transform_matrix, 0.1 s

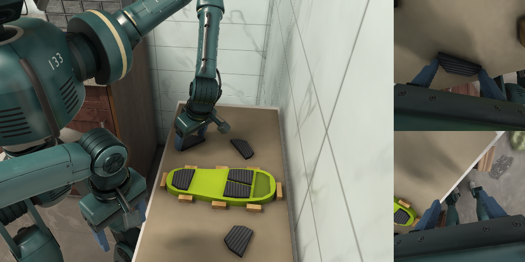R 388 -23 122, 0 1 -100, -3 -100 -1, 77. L 240 329 36, -29 3 -96, -11 -99 0, 79. Base. Camera 745 -205 683, -51 57 -64, 75 66 -1
right matrix: 1.000 -0.029 -0.001 0.388 -0.029 -1.000 0.005 -0.023 -0.001 -0.005 -1.000 0.122; gripper: 0.077
left matrix: 0.951 -0.112 -0.287 0.240 -0.106 -0.994 0.033 0.329 -0.289 -0.001 -0.957 0.036; gripper: 0.079
base: 0.000 0.000 0.000

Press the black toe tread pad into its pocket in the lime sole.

left matrix: 0.952 -0.112 -0.286 0.240 -0.107 -0.994 0.033 0.329 -0.288 -0.001 -0.958 0.051; gripper: 0.073
